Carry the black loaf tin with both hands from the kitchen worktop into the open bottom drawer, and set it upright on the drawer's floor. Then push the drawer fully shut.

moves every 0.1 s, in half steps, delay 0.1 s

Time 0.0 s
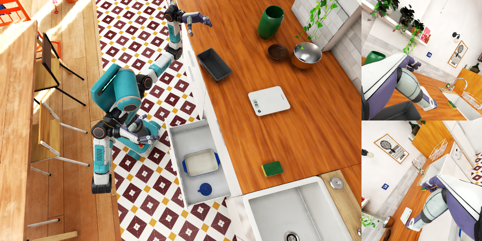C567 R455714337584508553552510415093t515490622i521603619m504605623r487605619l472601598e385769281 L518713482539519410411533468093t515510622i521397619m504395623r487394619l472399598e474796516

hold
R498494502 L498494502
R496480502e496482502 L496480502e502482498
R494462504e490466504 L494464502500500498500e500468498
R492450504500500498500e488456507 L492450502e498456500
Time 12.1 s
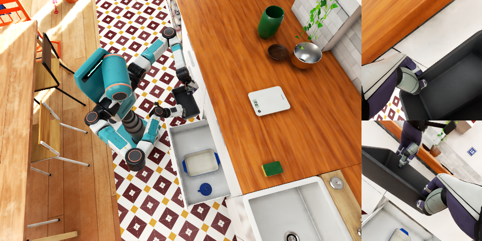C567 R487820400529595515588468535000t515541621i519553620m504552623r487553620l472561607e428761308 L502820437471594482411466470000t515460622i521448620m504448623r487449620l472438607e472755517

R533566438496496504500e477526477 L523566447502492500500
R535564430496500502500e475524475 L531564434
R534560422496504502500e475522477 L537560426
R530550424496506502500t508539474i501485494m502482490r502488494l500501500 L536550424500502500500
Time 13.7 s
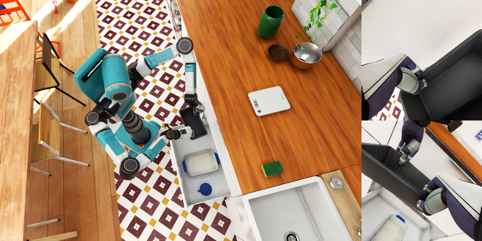C567 R498843374524597511589474536000t515541621i520553620m504552623r487553620l473563607e419770300 L512844411471594483411467468000t515459622i521448620m504448623r487449620l472438607e496739475

R470532543496488506500e523510521 L448530553506486498500m501518490l500499500
R467534566494488508500e536510532 L445532573508488498500
R468530586492492508500e548514546 L452528590508494500500
R473522597490498508500e559516563 L467522600506500500500
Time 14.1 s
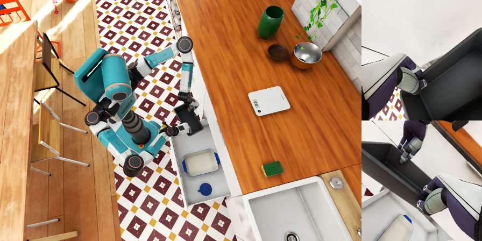C567 R491851388517598510587481545000t515541621i521553621m504552623r487553620l473563607e426772307 L502850426473595486413470461000t515460622i521448620m505448623r487449619l472437607e494743485

R477514607490504510500e566516579 L479516605506504500500
R485510605490508508500m502481488r502488494e564514587 L489516603506508500500
R490512593490510508500e556514587 L498516592504510500500
R496512580490510506500e542524580 L506516578502510500500
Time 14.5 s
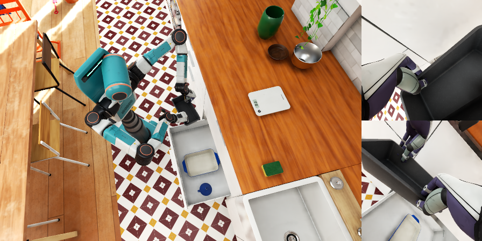C567 R487854410510599503589490544000t515541621i521553620m504552623r488552620l473563607e440776324 L499854447473596489411471465000t516460622i521448620m505448623r487450619l472437607e480750508

R499512570490510506500e527546569 L507518566502510500500
R503514562492510506500e515560559 L509520560502510500500
R505514558494510504500e509560558 L511520556502508500500
R504512550494508504500e505552554 L510518548502506500500t506459471m501518489
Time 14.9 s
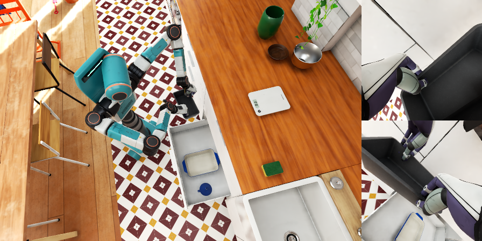C567 R487858424505600497592496538000t515540621i521552620m503552623r488552619l473563607e444787338 L502859460472596491409471472000t516459622i521447620m505448623r487450619l472437607e475747513

R504512538494506504500e498548544 L508516538502506500500
R503510524496506502500i499489496m502481488e495538528 L507510524
R500504510
R500500502498502500500 L500498504502500500500
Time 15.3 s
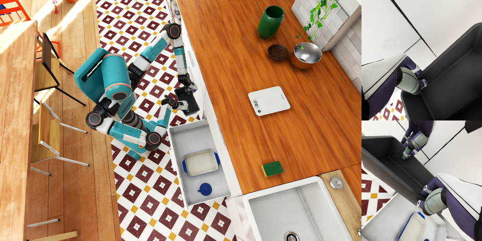C567 R488860430503600494593499536000t515540621i521552620m504552623r488552619l473563607e443795344 L503862466471595491408470474000t516460622i521447620m504449623r487450619l472437607e474745513

hold
hold
Rm502480488 L500500500
R500506498e494526498 L500506500e492522510
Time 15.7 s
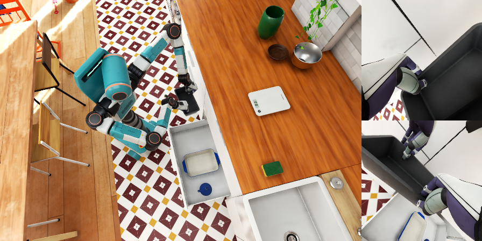C567 R488860430503600494593499536000t515540621i521552620m504552623r488552619l473563607e443795344 L503862466471595492408470475000t516460622i521447620m504449623r487450619l472437607e474745513

R500516500e488554497 L498516500e489534517
R498526500e488568499 L498526500502500500500e492538510
R500530500e490572498 L500532500e498540504
R500540498e490578500 L498540500e500546504
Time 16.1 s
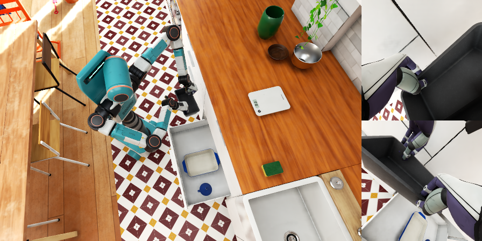C567 R488866430503600494593499536000t515540621i521552620m503552623r488552619l473563607e440808344 L503868466471595492408470475000t516460622i521447620m504449623r487450619l472437607e473754515

R500548498e488582503 L498546502e500552504
R500548500500502502500i499490496m503480487e490578502 L498548502t505459472e502552502
R500546500e494572502 L500544500502500500500e506546498
R500540500e496568502 L500540500e508538496
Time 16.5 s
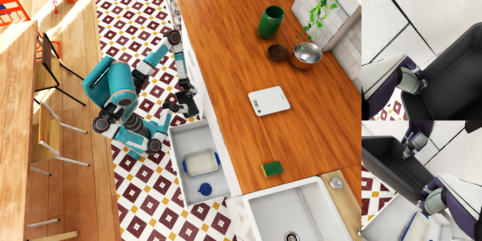C567 R488877430502600495593500536000t515540621i521552620m503552623r488552619l473563607e438825344 L503878466471595492408470475000t516460622i521447620m504449623r487450619l472437607e473764515

R498538500e498566504 L498538502e508534494
R500538500e498564504 L498538500e508534494
R500538500e500562504 L500538500e510534494
R498538500e498562504 L500538502e510534494
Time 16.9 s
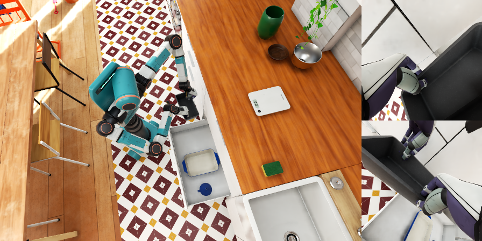C567 R488886430502600495593500536000t515540621i521552620m503552623r488552619l473563607e437840344 L503887466470595492408469475000t515460622i521447620m504449623r487450619l472437607e475772514

R500536500m503479486e498560504 L498536502e510534494
R500536500e500558504 L498536500e510532494
R500540498e498562506 L500540500502498500500e510536494
R500538500e498562506 L500538500e510536492
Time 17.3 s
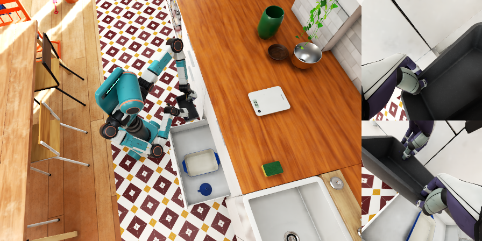C567 R488896430502600495593500536000t515540621i521552620m504552623r488552619l473563607e437853344 L503898466470595492408469474000t516460622i521448620m504449623r487450619l472437607e477779513

R500540500e498562506 L498540502e510536494
R498538500e498560506 L498538502e510532492
R498538500e498560506 L500538500t504459472m502519488e510534492
R500536500e498558508 L500536500e510532492
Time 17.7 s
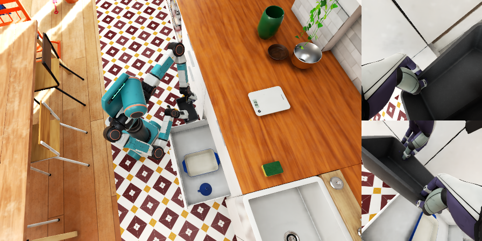C567 R488904430502600495593499536000t515540621i521552620m504552623r488552619l473563607e436867345 L503905466470595492408469474000t515460622i521448620m504449623r487450619l472437607e479787511

R500538500e498560508 L500536500e510534494
R500536500e498560508 L498538502e508534494
R500536500i499491497m502478486e496562508 L498538502e510532492
R500538500e494562510 L500538500e510534492
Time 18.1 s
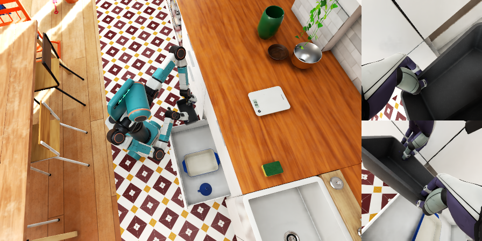C567 R488912430502600495593500536000t515540621i521552620m504552623r488552619l473563607e435880346 L503914466470595492408469474000t515460622i521448620m504449623r487450619l472437607e481794509

R500538498e494562510 L500536500e510534494
R500538498e495562512 L500538500e508534494
R500538500e491564514 L500540502e508538494
R500538500e489564517 L500538502502500498500e508536494
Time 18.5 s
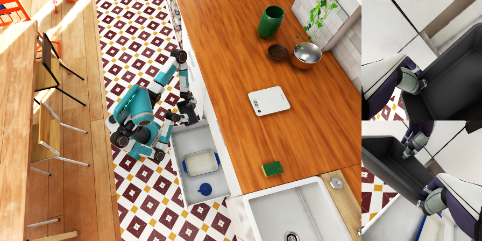C567 R488921430502600495593500536000t515540621i520552620m504552623r488552619l473563607e433894348 L503923466470595492408469474000t515460622i521448620m504449623r487450619l472437607e483802508

R500530498e489562519 L498530500e506528492
R500522498e491558518 L500522500e504520492
R502514500498502498500e487542519 L500514500e500514496
Re485522519 L500504500500500498500e496508502
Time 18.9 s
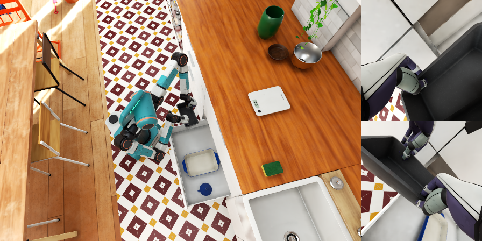C567 R488927429503600495593499536000t515540621i520552620m504552623r488552619l473563607e431906352 L503929466471595492408470474000t515460622i521448620m504449623r487450619l472437607e484806506

hold
Rm502478485r501488494
hold
hold
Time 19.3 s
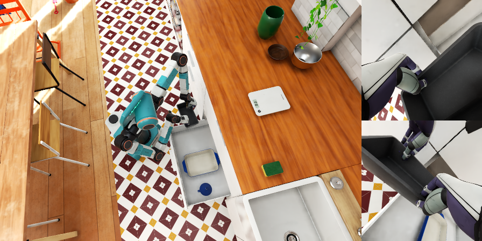C567 R488927430503600494593499536000t515540621i520552620m504552623r485551619l472563607e430907353 L503928466471595492408470475000t515460622i521448620m504449623r487450619l472437607e483806507

R507502480e509494478 L505504482502498500500
R516508455498500502500e521484445 L510510459502496500500
R527516431498496502500e530470412 L513518437502492500500
R532522412498492502500e517468403 L516524423502488500500
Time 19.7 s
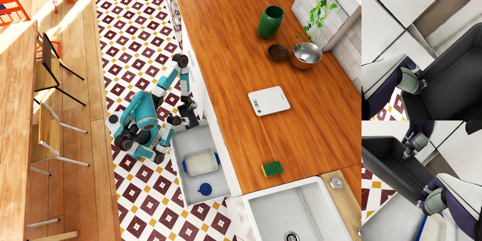C567 R491929421503600494592499539000t515540621i520552620m504551623r485551619l471562607e433903342 L505931458471595491409470472000t515460622i521448620m504449623r487450619l472437607e485815508

R535526404498488504500e502474408 L512530415500482500500
R538530406496484506500e494474418 L506536418500478502500
R540536408496478506500e496470426 L500542420500474502500
R540538412496474506500 L494546424498468504500
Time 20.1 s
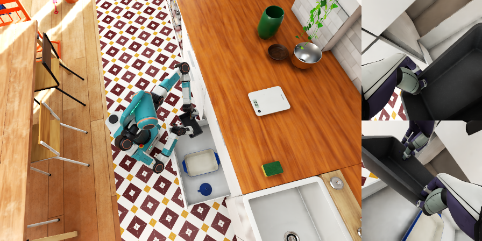C567 R499936402501600493586503552000t515540622i520552620m504551623r485551619l471562607e433897323 L507939440471595486415468459000t515460622i521448620m504449623r487450619l472437607e487846508

R536540422494470508500 L489548430498466504500
R535538432494470506500 L483546439498464504500
R533536444494470506500 L480546449498464502500
R530534455492470506500 L476546455498464502500e488578461
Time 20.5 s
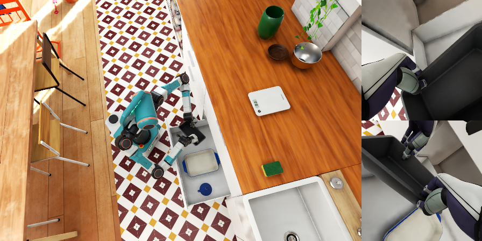C567 R506945387498599490570509571000t515540622i520552620m504552623r485551619l471562607e435890314 L504949426473593476429464439000t515460622i521448620m504449623r487450619l472437607e485871500

R526534467492468504500t506539475m503477484r505488494 L474544463496464504500
R525534475492468504500e525488513 L472544467496464504500
R521534483492470504500e525494523 L471546471498464502500t503459473i499519491m502520488
R520534489492470504500 L469544473498464502500
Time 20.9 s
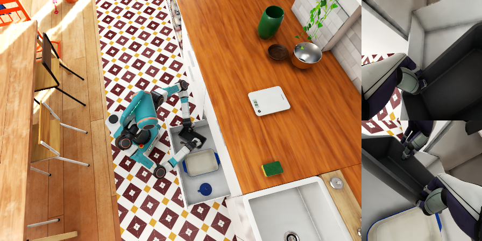C567 R511954381498599484547515587000t515540622i520552620m504552623r488552619l472563607e440887316 L498960417478591465451459423000t515460622i520448620m504449623r487450619l472437607e481884493

R518536497492468502500 L467544480496464502500
R514538503492468502500 L467548484496464502500
R512538509492470500500 L467548486498464502500
R511540514492470500500 L467548488498464502500
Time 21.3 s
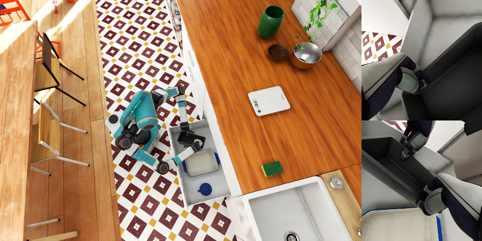C567 R514962381500598480526519595000t515540622i520552620m504552623r488552619l472563607e446886325 L493969414486590458471456415000t515460622i520448620m504449623r487450619l472437607e474893488

R507544520492468500500 L465552490496464502500e447544480
R505546524492468500500 L466554492496464500500e427548479
R503548526494472498500 L468554496498468500500e423546478
R501544526496476498500 L472550499500472500500e429538477
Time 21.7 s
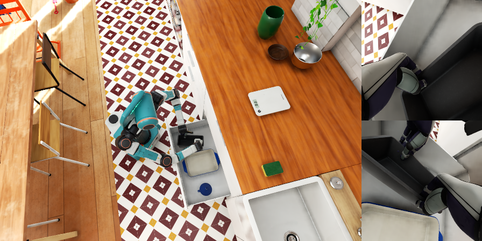C567 R515972386505597477502523597000t515540622i520552620m504552623r488552619l472563607e450887339 L486980411497588452493452413000t515460622i520448620m504449623r487450619l472437607e460902484

R501544520496484498500 L480548501500478500500e439532475
R501538516498490498500 L486542501502486500500e449526474
R502528510498496498500 L490530502502492500500e463518478
R502518506498500498500 L494520502e475512485
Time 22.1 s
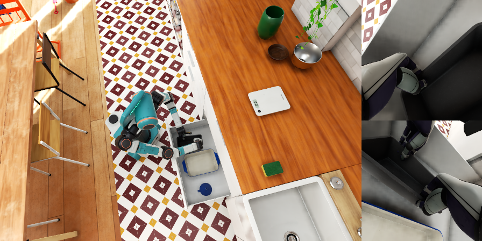C567 R515981389508597477491524597000t515540622i520552620m504552623r488552619l472563607e452887353 L484989412503588452503452412000t515460622i520448620m504449623r487450619l472437607e449907480

R502506502 Le488508491
R502502500 L498504500i500519491m502520486
hold
hold
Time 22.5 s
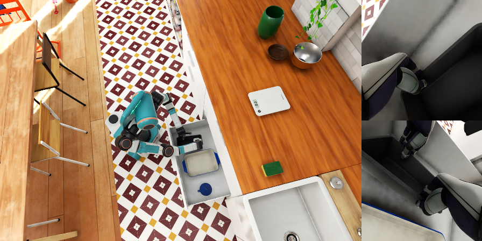C567 R515982390508597476491524597000t515540622i520552620m504552623r488552619l472563607e452887355 L484990412503588452503452412000t515460622i520448620m504449623r487450619l472437607e447908479

R502500500 L498502500
R502504500500502498500t504531483i500494498m502483490r501491496 L498504500t501467481i499514494m501516491r502506497e487506489
Rt501511496i500498500m501493497r500497498 L498504498t500488495i500505498m500505497r501502499e481508487
R504500500498502500500t500499500i500501500m500501500r500501500 Lt500501500i499500500m500499500r499500500e483508489
